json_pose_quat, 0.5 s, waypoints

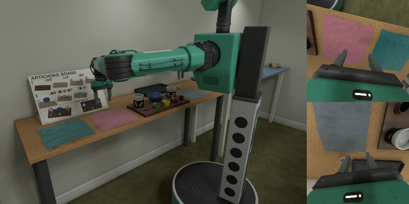R 448 -318 142, -1 0 -100, 6 100 0, 49. L 561 428 140, 0 0 -100, 27 96 0, 68. Base. Camera -270 1142 523, 53 -77 -35, -83 -56 -1
{"right": {"position": [0.448, -0.318, 0.142], "rotation": [0.003, -0.032, -0.999, 0.001], "gripper": 0.049}, "left": {"position": [0.561, 0.428, 0.140], "rotation": [0.000, 0.134, 0.991, -0.001], "gripper": 0.068}, "base": [0.000, 0.000, 0.000]}

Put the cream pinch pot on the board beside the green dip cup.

{"right": {"position": [0.500, -0.409, 0.122], "rotation": [0.003, 0.041, -0.999, 0.000], "gripper": 0.052}}
